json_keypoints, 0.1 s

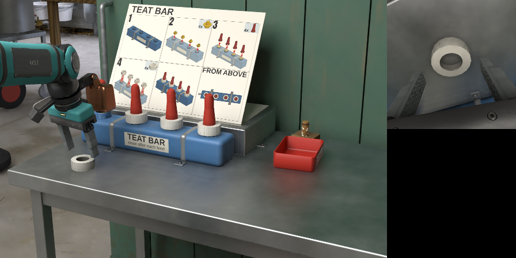R 517 166 51, 24 -1 -97, 7 100 0, 74. Camera -518 -839 583, 79 52 -32, 55 -84 -1
{"arm": {"points": [487.7, 167.6, 166.9, 514.0, 119.2, 50.3, 520.1, 213.0, 50.7]}}

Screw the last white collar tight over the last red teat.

{"arm": {"points": [487.2, 167.6, 149.7, 513.4, 119.2, 33.2, 519.6, 213.1, 33.6]}}
